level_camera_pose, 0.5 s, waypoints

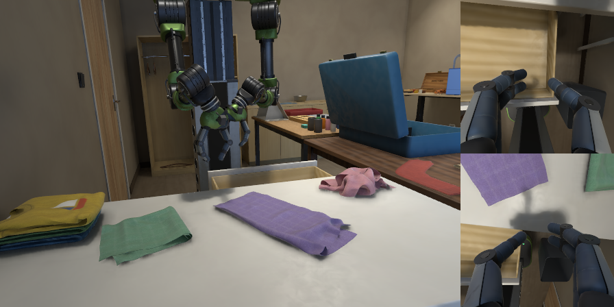R -62 221 885, -8 99 -11, -89 -12 -44, 34, tips 0 -26 145, 12 25 147, -12 25 147. L 8 233 1135, -6 95 -31, -99 -10 -12, 34, tips 0 26 145, 12 -25 146, -12 -25 147. Base. Camera 1149, -1 24 97, 100 4 0
R484555471492599489411488456034t500500500i500500500m500500500 L502558534494595469401490488034t500500500i500500500m500500500 B500500500

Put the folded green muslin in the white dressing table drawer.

R485560461494600496414493449034 L471560493483597481415476453033t500500499
